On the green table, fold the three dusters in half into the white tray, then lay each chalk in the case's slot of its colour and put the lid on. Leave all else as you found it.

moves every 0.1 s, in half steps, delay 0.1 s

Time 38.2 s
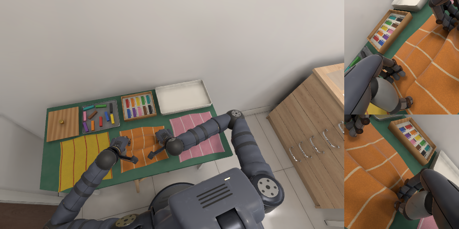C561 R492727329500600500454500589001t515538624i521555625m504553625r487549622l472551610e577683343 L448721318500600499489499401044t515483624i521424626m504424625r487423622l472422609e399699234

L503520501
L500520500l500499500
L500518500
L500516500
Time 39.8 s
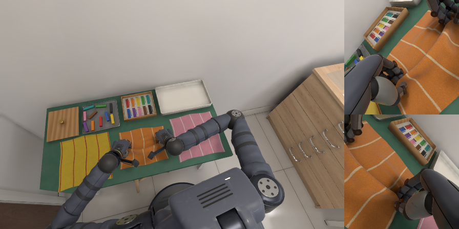C561 R492727329500600500454500589001t515538624i521555625m504553625r487549622l472551610e577683343 L449727316500600501489501401004t517454619i521435624m504435623r487435622l472433609e399700230

L499510490t498517505i500499501m500498502r500498500l500498500
L497510491t499511503i500498500m500500501r500500499l500500501
L497512491t500500501i500501500m500499500r500504499l500503500
L497512491t500499501i500503500r500503500
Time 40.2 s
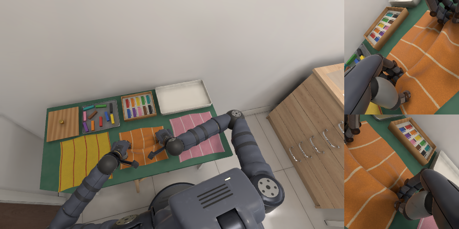C561 R492727329500600500454500589001t515538624i521555625m504554625r487549622l472551610e577683343 L449727315500600501489501401024t515471624i521431625m504432625r487434621l472432609e399699228

L497512491
L499512490t501491497i500507498m500503499
Lt502479492i500514496m500507498r500501500l500501500
L499512492t503471487i499521494m500509497
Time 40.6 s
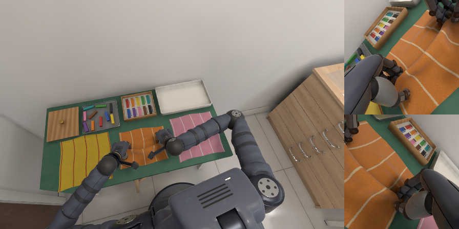C561 R492727329500600500454500589001t515538624i521555625m504553625r487549622l472551610e577683343 L449727314500600501489501401018t516464623i521428626m504433624r487436622l472434609e398698227

Lt503479490i499520495
L497510492t498519507i500496501m500499502r500501500l500501500
Lt499514506i500501500
Lt500500501i500508498m500501500r500502500l500502500
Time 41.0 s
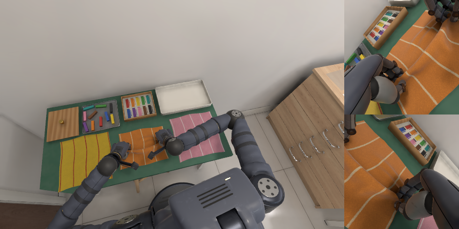C561 R492727329500600500454500589001t515538624i521555625m504554625r487549622l472551610e577683343 L449727314500600500489500401004t516455620i521433624m504439624r487438622l472436609e398698227

Lt502480491i500515496m501505498
Lt502482492i500514497
Lt498518506i500496501m500498502r500499500l500499500
Lt499511505i499500500m500498501r500501500l501500500
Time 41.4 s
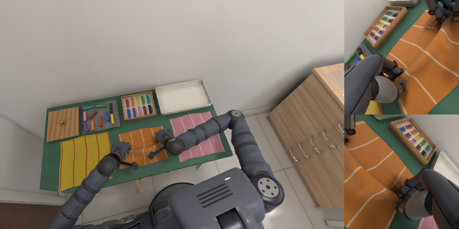C561 R492727329500600500454500589001t515538624i521555625m504553625r487549622l472551610e577683343 L449727314500600500489500401000t517448618i521435624m505440623r487439622l472437609e398697227

Lt500501501i499505499m500501500l500501500
Lt499509502i500506501m500499501r500499500l500499500
Li500507501
Li500507501
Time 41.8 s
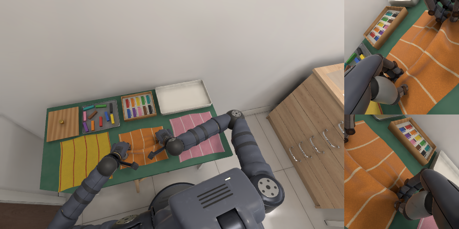C561 R492727329500600500454500589001t515538624i521555625m504554625r487549622l472551610e577683343 L449727314500600501489501401008t516460623i521435626m504439625r487439622l472437609e398697226

Li500507500
Li500507499
Li500507498
Lt501497500i500509498m500501500r500508500l500508500
L498512494t501492498i499510497m500502499
